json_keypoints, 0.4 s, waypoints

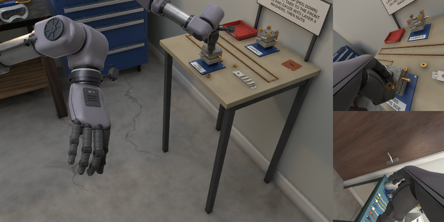R 339 -368 291, -13 -48 -87, 90 -42 10, 96, tips 15 -12 123, 26 105 124, 5 106 125, -16 106 122, -40 102 103. L 267 466 103, 0 0 -100, 36 -93 0, 15, tips 15 -31 124, 22 -61 126, 5 -61 126, -11 -40 66, -27 -38 59. Base. Camera 700 -662 797, -37 65 -66, 86 52 3
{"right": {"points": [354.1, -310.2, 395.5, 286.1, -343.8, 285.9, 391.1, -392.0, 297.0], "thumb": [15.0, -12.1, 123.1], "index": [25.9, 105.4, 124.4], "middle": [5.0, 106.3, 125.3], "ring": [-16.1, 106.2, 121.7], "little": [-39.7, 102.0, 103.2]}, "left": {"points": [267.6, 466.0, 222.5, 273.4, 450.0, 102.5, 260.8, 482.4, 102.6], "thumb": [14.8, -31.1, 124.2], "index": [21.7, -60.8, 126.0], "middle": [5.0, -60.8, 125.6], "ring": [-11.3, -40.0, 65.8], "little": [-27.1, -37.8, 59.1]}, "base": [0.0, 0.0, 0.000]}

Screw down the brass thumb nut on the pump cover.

{"right": {"points": [354.1, -310.3, 395.6, 286.2, -343.9, 286.0, 391.1, -392.1, 297.1], "thumb": [15.0, -12.0, 123.1]}, "left": {"points": [266.7, 464.1, 223.2, 261.3, 455.9, 103.1, 272.6, 472.4, 103.2], "thumb": [18.0, -56.8, 113.9], "index": [20.7, -44.7, 119.6], "middle": [5.0, -47.4, 119.4], "ring": [-11.3, -40.0, 62.8], "little": [-27.1, -37.8, 57.1]}}
